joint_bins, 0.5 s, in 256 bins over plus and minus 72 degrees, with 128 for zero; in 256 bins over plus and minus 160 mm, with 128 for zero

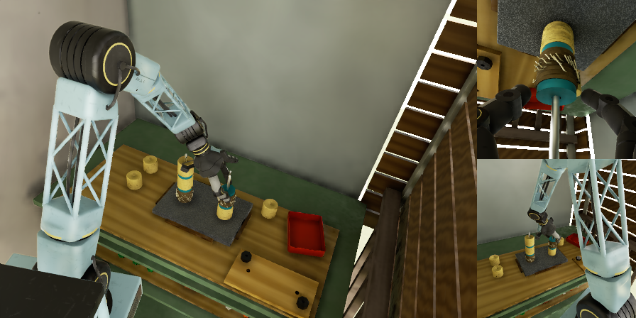R joints 6 19 -11 123 -48 36 18, 569 -287 172, 4 -52 -85, 100 8 0, 64, tips 0 -45 176, 30 122 159, 0 42 178, -30 125 157. Torso joints 465. Camera -344 -345 1062, 77 3 -64, 13 -98 12

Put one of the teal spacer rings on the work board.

128 128 128 128 128 128 128 51 128 137 127 128 124 132 128 116 127 128 124 131 128
